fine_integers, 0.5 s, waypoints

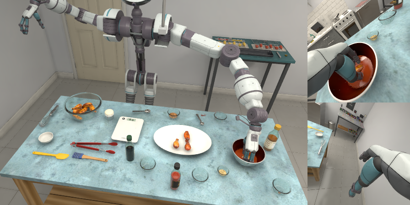R 192 -740 449, 1 0 -100, 94 -34 1, 119, tips 21 -14 152, 30 130 154, 6 130 155. L 647 822 25, -1 -1 -100, -100 -5 1, 30, tips 21 -32 153, 30 -83 155, 6 -83 154. Base. Camera 1605 469 1060, -78 -16 -61, -22 97 3
19156,-73990,44852,25647,18070,129,11900,2134,-1365,15189,2993,12963,15359,577,13029,15450,64743,82197,2513,22674,-21622,-15,3048,2131,-3213,15337,3013,-8276,15454,575,-8325,15443,0,0,0

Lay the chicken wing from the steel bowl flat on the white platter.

19195,-73990,44852,25647,18070,129,11900,2125,-1353,15192,2996,12954,15362,572,13023,15453,64118,82154,2534,22682,-21615,-33,1399,2229,-4234,15147,3008,-7697,15364,572,-7813,15351,-35,4,-12
